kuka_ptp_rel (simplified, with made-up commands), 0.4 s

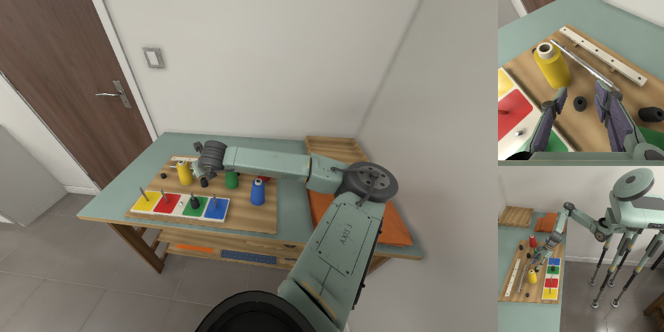R joints 44 97 -85 126 -114 60 51, 720 239 863, 52 44 -73, 64 -77 0, 48. Torso joints 571. Base. Camera 241 7 1311, 76 7 -64, 9 -100 0

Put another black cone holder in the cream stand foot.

PTP_REL {A1 -0.22, A2 -2.46, A3 -3.43, A4 0.52, A5 -4.42, A6 -1.22, A7 0.75}
